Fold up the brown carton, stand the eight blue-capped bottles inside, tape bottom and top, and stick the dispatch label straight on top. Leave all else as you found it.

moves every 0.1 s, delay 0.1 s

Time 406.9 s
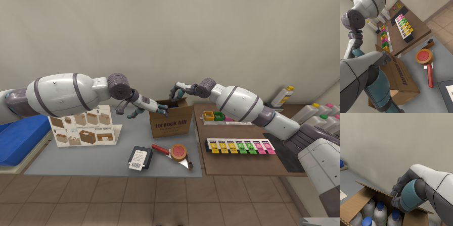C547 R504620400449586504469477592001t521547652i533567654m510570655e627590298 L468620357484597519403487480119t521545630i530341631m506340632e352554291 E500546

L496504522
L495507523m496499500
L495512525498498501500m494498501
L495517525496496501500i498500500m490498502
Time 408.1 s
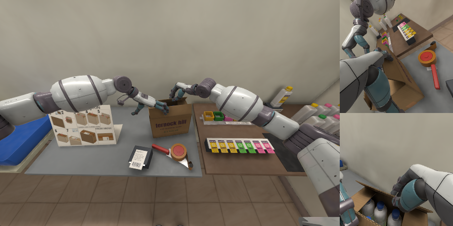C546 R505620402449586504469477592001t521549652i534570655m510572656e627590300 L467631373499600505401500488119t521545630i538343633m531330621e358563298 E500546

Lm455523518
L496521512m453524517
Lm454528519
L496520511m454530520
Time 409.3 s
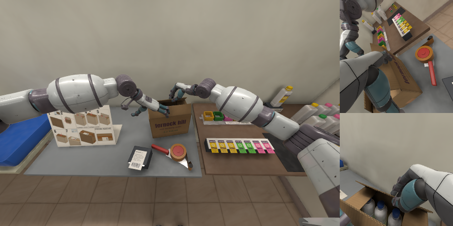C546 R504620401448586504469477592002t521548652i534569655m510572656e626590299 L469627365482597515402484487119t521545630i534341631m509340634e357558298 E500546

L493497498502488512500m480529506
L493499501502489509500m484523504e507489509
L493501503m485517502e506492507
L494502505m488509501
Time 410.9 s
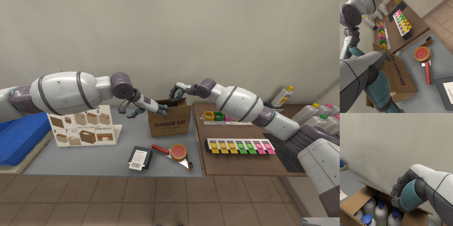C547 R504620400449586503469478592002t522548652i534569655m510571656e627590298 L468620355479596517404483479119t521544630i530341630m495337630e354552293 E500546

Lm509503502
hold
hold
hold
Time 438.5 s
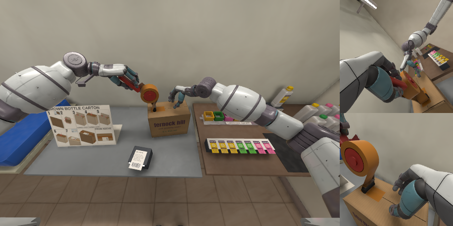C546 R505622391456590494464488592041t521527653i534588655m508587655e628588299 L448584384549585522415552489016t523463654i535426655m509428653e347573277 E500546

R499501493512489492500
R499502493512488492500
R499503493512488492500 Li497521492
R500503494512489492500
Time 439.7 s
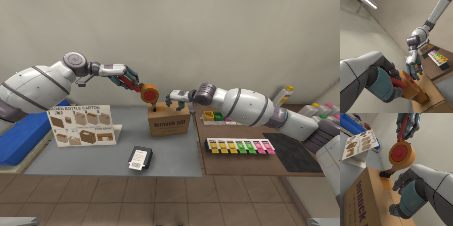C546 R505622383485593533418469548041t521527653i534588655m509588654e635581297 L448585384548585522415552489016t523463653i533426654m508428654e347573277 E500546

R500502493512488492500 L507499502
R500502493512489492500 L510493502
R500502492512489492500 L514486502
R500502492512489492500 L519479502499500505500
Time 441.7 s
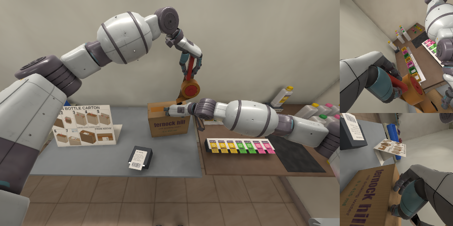C546 R506629377488573568401485499040t518528653i532588654m509588654e639579293 L528570395501599515401503487016t520462653i536427654m510425655e404545331 E500546

Ri504500501 L552507508500500504500e552490514
Rt508500501i504500501 L552507508500500504500e553491511
Rt508500501i504500501 L548508507500500504500e552492508
Rt509500501 L543512507500500505500e548495505
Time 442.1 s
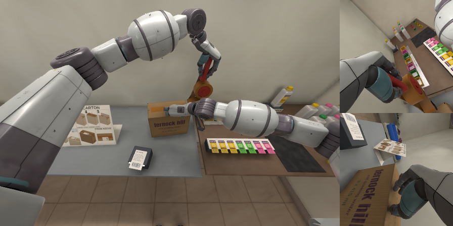C546 R506629377488572568401485499040t519528653i533588655m509588654e639579293 L550573397494599514401496487016t521462653i536427655m510425655e427541338 E500546

Ri504500500 L533519506500500504500e538501503
L522526505500500503500t509471490i494521490e525507501
Rt509499500i504500500 L511532504500500502500e513512500
L504534503501500501500e506515500
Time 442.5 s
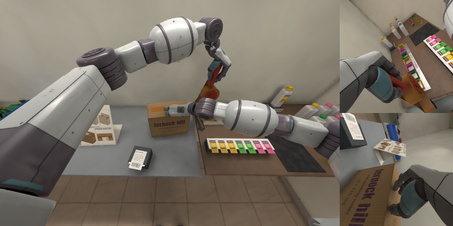C546 R505629377488572568401485499040t520529653i534589655m509588654e639579293 L562582399487598513401489487016t521463653i534427654m510426655e444541339 E500546

Rt509499500 L501535502500500502500i496522491m499510496e502517499
L501530502e503514500
Rt510500501 L502523502500500501500e502510499
L501514502e501505499
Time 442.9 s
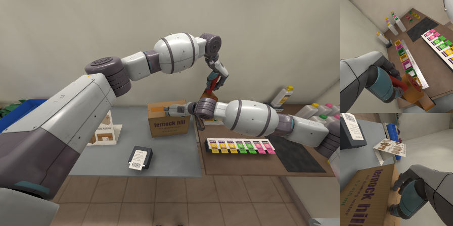C546 R506629377488572568401485498040t520527653i534588654m509588654e639579293 L563597399485598513402487487016t523463653i534427655m509427655e447547339 E500546

L501505501
hold
hold
Ri502501501
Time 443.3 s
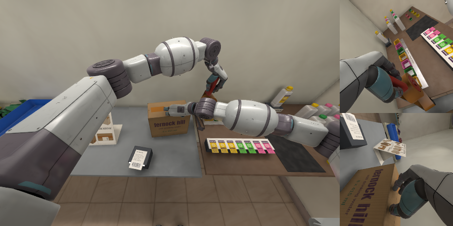C546 R506629377488572568401485499040t521528653i534588655m509588654e639579293 L564600399485598513402486487016t523463653i534427655m509427655e448549339 E500546

R501515500t510500500
Lt505470490
L499499502
hold
Rt511500500i502501500
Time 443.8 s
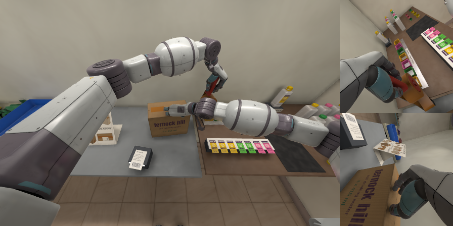C546 R506629377488572568401485498040t521528653i534588655m509588654e639578293 L564599399485598513402486487016t522463653i534427654m509427655e447549339 E500546

hold
hold
hold
L494498501500500502500
Rt512500500 L488498500500501504500
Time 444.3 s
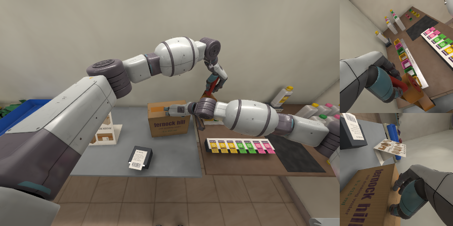C546 R506629377488572568401485498040t521528653i534588654m509588654e639578293 L564599399485598513402486487016t522463653i534427654m509427655e447549339 E500546

L483497500499501505500
L481498500499501505500
Rt512500501 L480497500500501505500
L480497500500500505500
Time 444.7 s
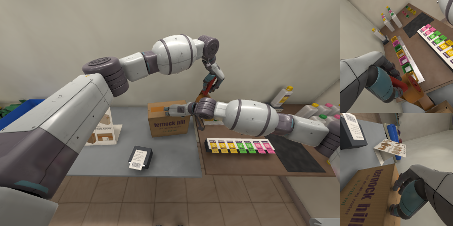C546 R506629377488572568401485498040t521528653i534588654m509588654e639578293 L557598399479597513403480488016t522463653i534427654m509427655e444547339 E500546

Ri501501501 L481497499499500505500
Rt513499501 L481498500499501506500e492491500
L481499500499501506500e493490500
L481500500498500507500e496491500
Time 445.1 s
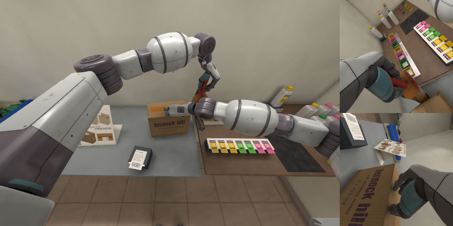C546 R505629377488572568401485498040t520528653i533589655m509588654e639578293 L549597398474596514404475489016t523463654i534426655m509427654e439545339 E500546

Ri502500500 L486501501t503472490m499511495
hold
Ri502499500 Lt502475491i495525490m499514494
Rt514497500
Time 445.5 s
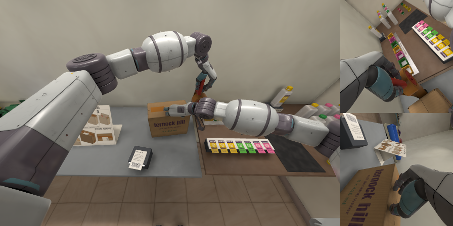C546 R505629377488572568401486498039t520529653i533589655m509588654e639578293 L545596397475596514403476490016t525460653i534423655m510424655e435545339 E500546

L495502502
L494499502
L492494501499499507500t501476491
Rt515498500 L490487501499499505500
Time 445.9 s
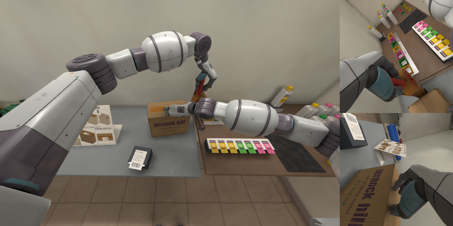C546 R505629377488572568401486498040t520528653i533588655m509588654e639578293 L545596397475596514403476490016t525460653i532422655m510424655e434545338 E500546

L489483501499499504500
L487481501499500503500t499476492
L486482500499500502500
L481486500499499500500
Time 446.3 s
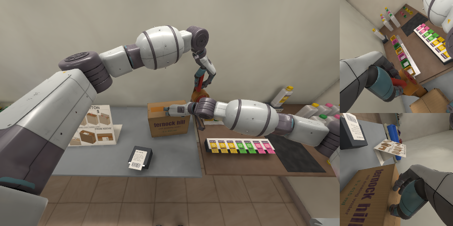C546 R505629377487572568401485497040t521527653i534588655m509588654e639578293 L543589397479597515402480490016t525460653i532422655m510424655e429543338 E500546

Rt515498501 L477491500499499497500e476498496
L472495500500500495500e469503493
Ri502499500 L471496499500500494500t498476492i498525491e467507491
L471498499500499494500e467510490
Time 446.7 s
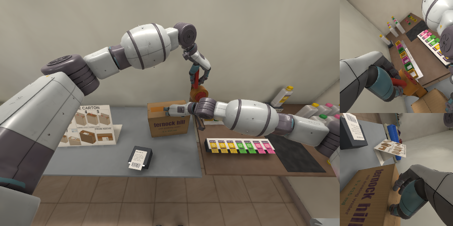C546 R505629377488572568401485497040t521528653i534589655m509588654e639578293 L535584396492598517401494490017t525460653i532422655m510425655e416546335 E500546

L472501499500499494500e468513488
L471504499500500494500e468515487
L471505499500500493500t497476491i496526490e469514485
L471506499499500493500e471515484
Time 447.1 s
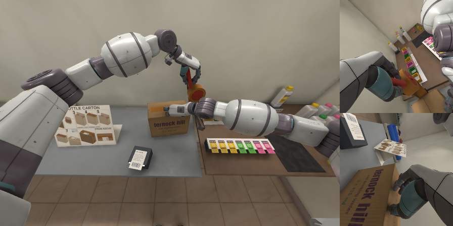C546 R505629377488572568401486498040t521528653i534588655m509588654e639578293 L526583395511598519401513490017t525460653i534422655m510424655e399555328 E500546

L472504500500500493500e473514484
L474504500500500494500e476514484
Rt514498501 L476505499500500494500e478514484
L477504499500500494500e480513483
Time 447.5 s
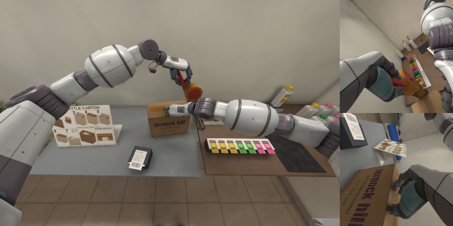C546 R506629377488572568401486498040t521528653i534588655m509588654e639578293 L516584393529594521405531490017t524460653i533422655m510424655e386565320 E500546

L477505500500500494500e481513483
L477505500500500495500e483511484
L476505500499500496500e483509485
L472504499499500499500
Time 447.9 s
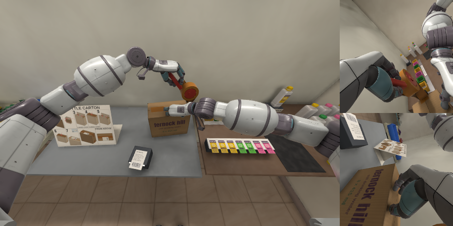C546 R506629377488572568401486498040t521528653i534588655m509588654e639578293 L508585392542588523411545491016t523461653i533424655m510425655e377573311 E500546

Rt513498500 L469504499499500501500
L467504499
L466505498499500502500t498473491
L464504498e480496482
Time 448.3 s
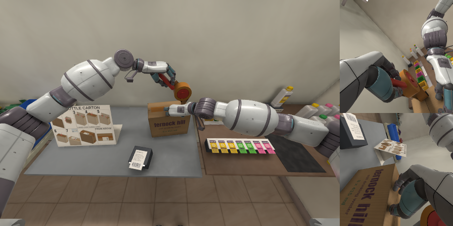C546 R506629377488572568401486498040t521527653i534588654m509588654e639578293 L495584391546586523413549490016t522462653i533425655m510426655e370576304 E500546

L464504498e481495483
L463504498e482495483
L464504498e483496483
Rt512499500i502500500 L464504499e483495483
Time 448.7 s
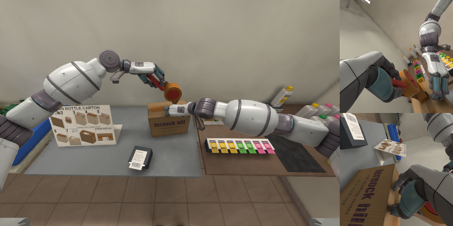C546 R506629377488572568401486498040t521527653i534588654m509588654e639578293 L480584389546586523413549490016t522462653i533425655m510426655e361576295 E500546

L464504499e484495483
L464504498e485495483
Rt512499501 L463504498e485495483
L463505498e486494483
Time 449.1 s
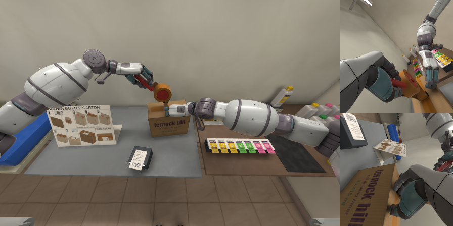C546 R506629377488572568401486498041t521527653i534588654m509588654e639578293 L465584387546586523413549490016t521462653i532425655m510426655e354575287 E500546

L463505498e487494483
Rt512499501 L464504498e488493484
Ri501500501 L464504499e488494484
L465505499500500502500e489495485
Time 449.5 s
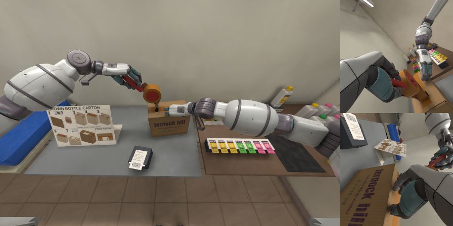C546 R506629377488572568401486498040t521528653i534588654m509588654e639578293 L449584385546586523413549490016t521462653i532425655m510426655e348573279 E500546

L467505499500500500500e490497485
L473505499500501495500e493502485
Rt512499500 L480506500500501491500
L485506501501500487500
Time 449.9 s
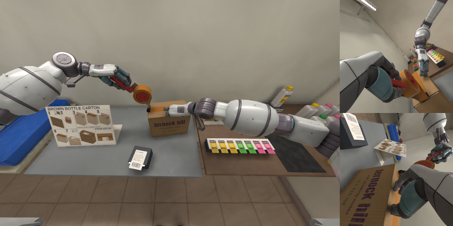C546 R506629377488572568401486498040t520528653i533588655m509588654e639578293 L436585383550584523416553491016t520463653i532427654m510425655e344572272 E500546

Ri502501500 L487506501502500484500t504472491i498518492m498514494
L484508501502500483500t509474492m497518492
Rt511500501 L481512500502500483500e508535486
L479516499501500484500t510473492m498518491e513542487
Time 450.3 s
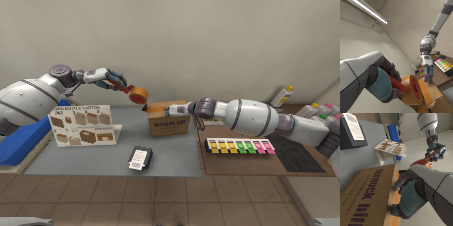C546 R506629377488572568401486497040t520528653i533588655m509588654e639578293 L430587383566571525429570493015t514462653i533430653m510423657e344580266 E500546

Ri503501501 L479518499501500485500e515541489
L482514500501500488500e514532492
L488510501501500492500e511523495
L495505501t510472491
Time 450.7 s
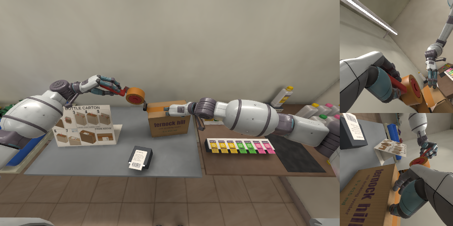C546 R506629377488572568401486498040t521528654i534588655m509588654e640578293 L422592381579555527444583495015t516463653i533430654m509424656e349596261 E500546

Ri502501500 L499504501500500498500
L500501502
hold
Rt510499500
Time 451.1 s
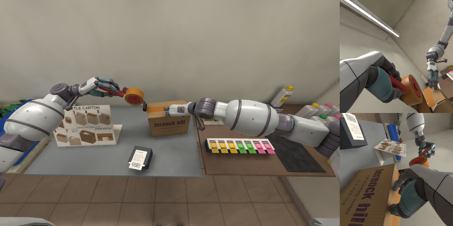C546 R506629377488572568401486498040t521528654i534588655m509588654e639578293 L421593381581553527447584495016t517463653i533429654m509424656e350599261 E500546

L500501502500500498500
L498502502t510472491m499517491
L494505501500500497500e505509499
L490508500500500496500e509515498
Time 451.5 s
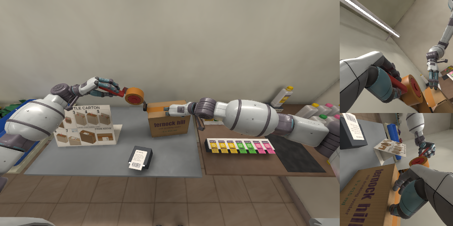C546 R506629377488572568401486498040t521528653i534588654m509588654e639578293 L420593381581552527447585495016t518463653i533429654m509424656e351599261 E500546

L487513500500500495500e513521498
L488516500500500496500e516524499
L493519501e517524500
L499518502500500498500e518523502
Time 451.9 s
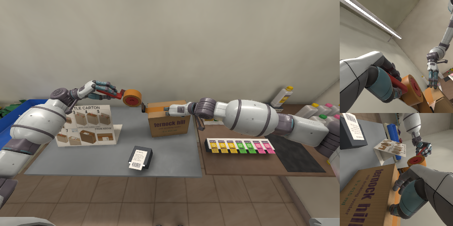C546 R506629377488572568401486498040t521528653i534588654m509588654e640578293 L416598381583548528451587495016t519463653i534429654m509425656e355607260 E500546

Rt509500500 L506515502e516519502
L512509503t510472490e511512502
L515502503e507506503
L514498503e505504503
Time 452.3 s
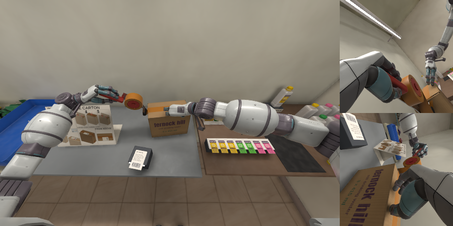C546 R506629377488572568401485498040t520527653i534588654m509588654e640578293 L418604381584547528452588495016t519463653i534429654m509425656e361614260 E500546

L511497502
Rt509500501 L507499502
Ri502501501 Lt507473492
hold
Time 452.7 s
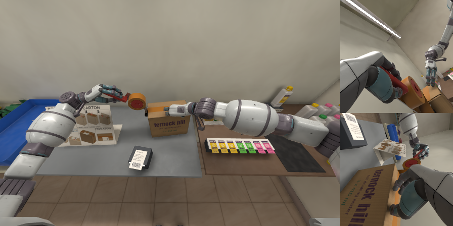C546 R506629377488572568401485498040t520528653i534588654m509588654e639578293 L422603382583548528451587495016t522463653i534427654m509426655e362615261 E500546

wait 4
Ri502502500 L501501502
hold
Rt509500500
hold
hold
L502500501
Ri503501501 L503500502
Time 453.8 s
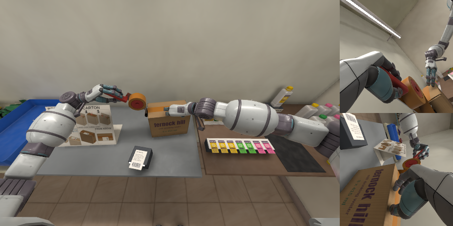C546 R506629377488572568401486498040t520528653i533588654m509588654e639578293 L423603382583548528451587495016t522463653i534427654m509426655e362615261 E500546

L504501502
L504501502
L503501502
hold
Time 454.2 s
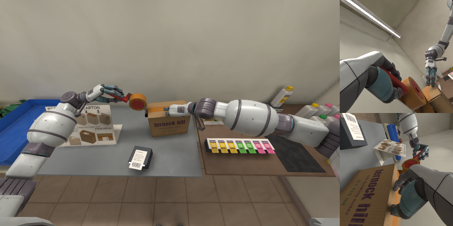C546 R506629377488572568401485498040t520528653i534588655m509588654e640578293 L424603382583548528451587495016t522463653i534427654m509425655e363615261 E500546

Rt509501501
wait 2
L502501502t506473492m498517491
L504501502
L505500502
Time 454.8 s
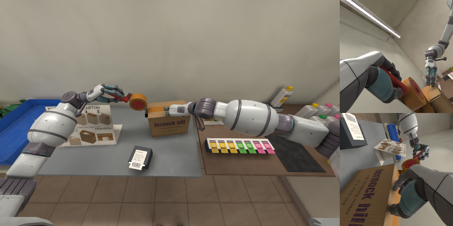C546 R506629377488572568401485498040t520528653i534588655m509588654e640578293 L425603382583548528451587495016t521463653i534427654m508425656e363615261 E500546

L505500502
hold
hold
hold
Rt509500500i503502500 L502504502
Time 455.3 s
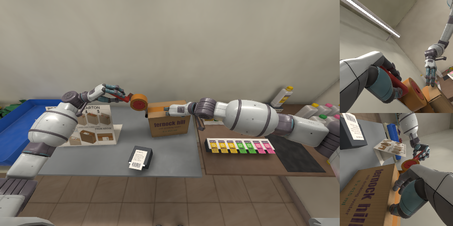C546 R506629377488572568401485498040t520528653i534588655m509588654e640578293 L426603382583549528450587495016t521463653i534427654m508426655e363615261 E500546

L503508502
L504514503
L505518503
L505519502
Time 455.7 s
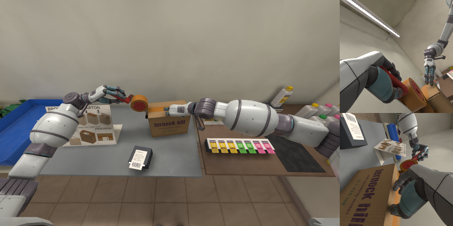C546 R506629377488572568401486498040t520528653i534589654m509588654e640578293 L426606382582549528450586495016t521463653i534427654m508426655e364616261 E500546

L502516502501501496500e506507500
L495513501e503504500
L485510500e501502498
L473503499e497498497
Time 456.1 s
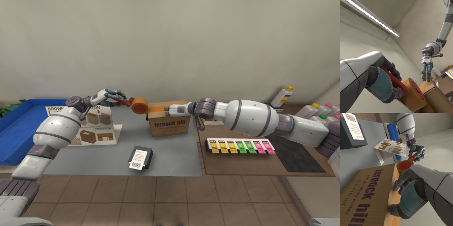C546 R506629377488572568401486499040t520528653i534588654m509588654e640578293 L425612382583549528451587495016t522463653i534427654m508426655e365617261 E500546

Ri502501501 L465498498500500498500e492493497
Ri502500501 L471490498500500501500t504472491m500515491e488488498
Rt509499501 L484479499499500505500e486484499
L498466501499500508500
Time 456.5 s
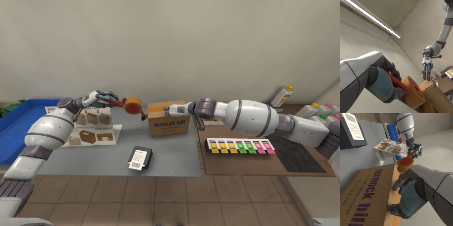C546 R506629377488572568401485498040t520528653i534588654m509588654e640578293 L413611380583548528451587495016t523464653i534428654m508427655e361614259 E500546

L508459502498500510500
L511456503498500511500
L511455503499500511500e482466510
Rt509499500 L511455503499500511500e483465511
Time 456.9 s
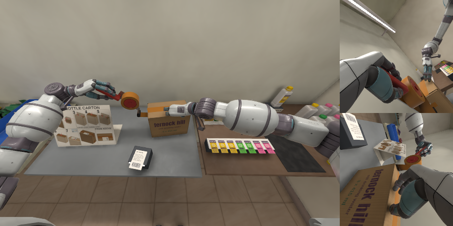C546 R506629377488572568401485498040t520528653i534588655m509588654e639578293 L414595381574562526438578494016t523464653i534428654m509427654e354604261 E500546

L511455503499500511500
L513458503498500511500
L517460504499500512500t503471491m499514492
L524467505499500514500
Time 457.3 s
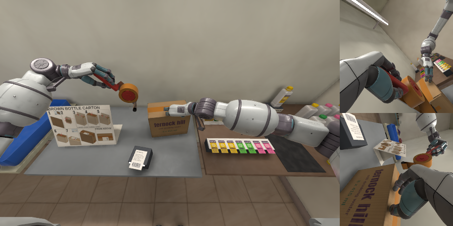C546 R506629377488572568401485498040t520528653i534588655m509588654e640578293 L419577381562575524424565492016t523464653i534428654m509428654e349589268 E500546

L531475506498499515500
L536480506498499516500
L538483506498500517500
L538484507498500517500e516473537
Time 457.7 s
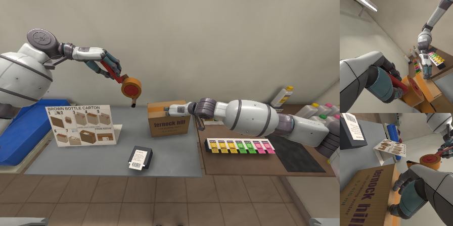C546 R506629377488572568401485498040t520528653i534588655m509588654e640578293 L431566383542588522411545490016t522464653i534428654m509428654e350578279 E500546

Ri503502501 L536485507499500516500
L528487505499500512500
Rt509500501 L520492503499500508500
L509496503
